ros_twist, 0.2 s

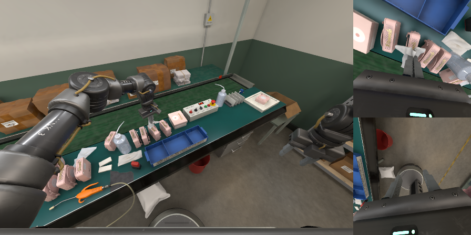R 336 -447 308, 0 0 -100, -60 -80 0, 56. L 652 164 169, 0 0 -100, -64 77 0, 2. Base. Head 0 46. Camera 131 0 740, 70 0 -72, 0 -100 0

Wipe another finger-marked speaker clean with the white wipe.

right_twist: {linear: {x: 0.000, y: 0.000, z: 0.000}, angular: {x: 0.00, y: 0.00, z: 0.00}}
right_gripper: {position: 0.056}
left_twist: {linear: {x: 0.000, y: 0.000, z: 0.000}, angular: {x: 0.00, y: 0.00, z: 0.00}}
left_gripper: {position: 0.000}
cmd_vel: {linear: {x: 0.000, y: 0.000}, angular: {z: 0.00}}
head: {pan: 0.00, tilt: 0.00}
